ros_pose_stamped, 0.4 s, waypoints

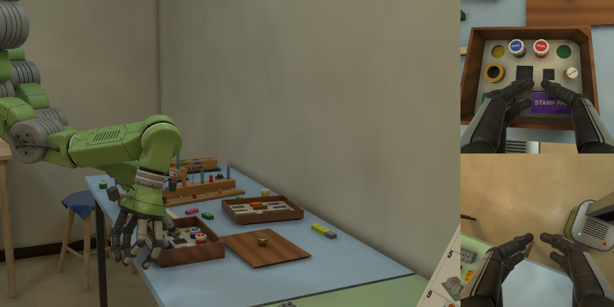R 302 -507 128, -31 -13 -94, -39 92 0, 10, tips 18 -13 147, 18 13 147, -18 29 147, -18 -31 147. L 466 -217 41, 47 5 -88, 1 -100 -6, 10, tips 18 13 147, 18 -13 147, -18 -18 146, -18 70 146. Base. Camera 90 -1535 572, 38 90 -21, 92 -39 1
right_pose: {position: {x: 0.3019, y: -0.5068, z: 0.1275}, orientation: {x: 0.194, y: -0.966, z: 0.035, w: 0.168}}
right_gripper: {position: 0.0095}
right_thumb: {thumb_x: 0.0184, thumb_y: -0.0130, thumb_z: 0.1467}
right_index: {index_x: 0.0184, index_y: 0.0125, index_z: 0.1465}
right_middle: {middle_x: -0.0184, middle_y: 0.0293, middle_z: 0.1468}
right_ring: {ring_x: -0.0184, ring_y: -0.0313, ring_z: 0.1468}
left_pose: {position: {x: 0.4662, y: -0.2174, z: 0.0411}, orientation: {x: -0.970, y: 0.003, z: -0.241, w: 0.029}}
left_gripper: {position: 0.0099}
left_thumb: {thumb_x: 0.0184, thumb_y: 0.0130, thumb_z: 0.1466}
left_index: {index_x: 0.0184, index_y: -0.0129, index_z: 0.1467}
left_middle: {middle_x: -0.0184, middle_y: -0.0176, middle_z: 0.1457}
left_ring: {ring_x: -0.0184, ring_y: 0.0699, ring_z: 0.1456}
base: {forward: 0.0000, left: 0.0000, turn_left: 0.000}

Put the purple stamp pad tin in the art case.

right_pose: {position: {x: 0.3019, y: -0.5068, z: 0.1275}, orientation: {x: 0.194, y: -0.966, z: 0.036, w: 0.169}}
right_gripper: {position: 0.0097}
right_thumb: {thumb_x: 0.0184, thumb_y: -0.0127, thumb_z: 0.1470}
right_index: {index_x: 0.0184, index_y: 0.0133, index_z: 0.1472}
right_middle: {middle_x: -0.0184, middle_y: 0.0288, middle_z: 0.1467}
right_ring: {ring_x: -0.0184, ring_y: -0.0314, ring_z: 0.1467}
left_pose: {position: {x: 0.4663, y: -0.2172, z: 0.0401}, orientation: {x: -0.970, y: 0.003, z: -0.241, w: 0.029}}
left_gripper: {position: 0.0097}
left_thumb: {thumb_x: 0.0184, thumb_y: 0.0133, thumb_z: 0.1466}
left_index: {index_x: 0.0184, index_y: -0.0135, index_z: 0.1471}
left_middle: {middle_x: -0.0184, middle_y: -0.0242, middle_z: 0.1457}
left_ring: {ring_x: -0.0184, ring_y: 0.0739, ring_z: 0.1459}
base: {forward: 0.0002, left: 0.0002, turn_left: 0.000}
